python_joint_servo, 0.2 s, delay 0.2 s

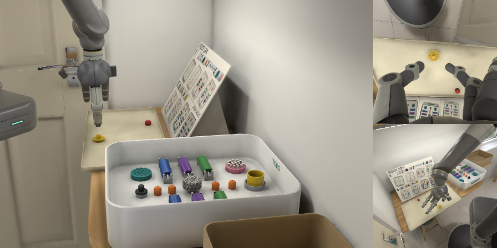R joints -36 20 46 131 -33 41 -50, 132 393 91, -3 3 -100, -74 68 4, 49, tips 0 -37 175, 30 125 157, 0 35 178, -30 124 157. Torso joints 758. Base. Camera 1130 -534 539, -55 77 -34, 81 58 0
arm.servo_j([-0.633, 0.354, 0.807, 2.280, -0.571, 0.722, -0.865])
arm.gripper.move(0.049)
arm.move_thumb(0.000, -0.037, 0.175)
arm.move_index(0.030, 0.125, 0.157)
arm.move_middle(0.000, 0.035, 0.178)
arm.move_ring(-0.030, 0.124, 0.157)
torso.move(0.758)
base.move(0.000, 0.000, 0.000)

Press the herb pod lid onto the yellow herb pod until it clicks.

arm.servo_j([-0.649, 0.371, 0.789, 2.285, -0.588, 0.701, -0.840])
arm.gripper.move(0.038)
arm.move_thumb(0.000, -0.031, 0.175)
arm.move_index(0.030, 0.124, 0.157)
arm.move_middle(0.000, 0.029, 0.178)
